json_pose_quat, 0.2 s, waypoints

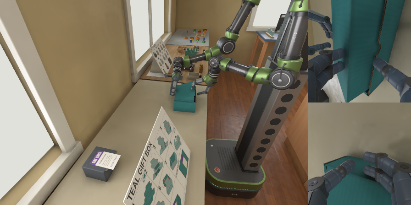R 556 12 935, 18 49 -85, 4 -87 -49, 11, tips 0 -15 146, 12 14 147, -12 13 146. L 397 20 967, 67 -6 -74, -74 6 -67, 44, tips 0 30 145, 12 -31 147, -12 -31 147. Base. Camera 559 1032 1554, 10 -82 -57, -99 -11 -3
{"right": {"position": [0.556, 0.012, 0.935], "rotation": [0.256, -0.962, 0.002, -0.090], "gripper": 0.011, "thumb": [0.000, -0.015, 0.146], "index": [0.012, 0.014, 0.147], "middle": [-0.012, 0.013, 0.146]}, "left": {"position": [0.397, 0.020, 0.967], "rotation": [0.243, -0.631, 0.686, -0.268], "gripper": 0.044, "thumb": [0.000, 0.030, 0.145], "index": [0.012, -0.031, 0.147], "middle": [-0.012, -0.031, 0.147]}, "base": [0.000, 0.000, 0.000]}

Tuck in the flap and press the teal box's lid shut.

{"right": {"position": [0.558, 0.011, 0.938], "rotation": [0.256, -0.962, 0.002, -0.091], "gripper": 0.012, "middle": [-0.012, 0.014, 0.147]}, "left": {"position": [0.390, 0.021, 0.950], "rotation": [0.240, -0.632, 0.687, -0.266], "gripper": 0.041, "thumb": [0.000, 0.029, 0.146], "index": [0.012, -0.029, 0.146], "middle": [-0.012, -0.028, 0.146]}}
